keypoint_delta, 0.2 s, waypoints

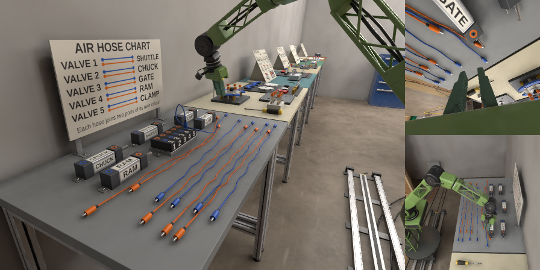R 90 250 1106, 27 94 19, -58 1 81, 22. Base. Camera 371, 0 37 93, 100 -1 0

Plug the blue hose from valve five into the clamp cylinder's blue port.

R507523505507495524496494516 B500500500
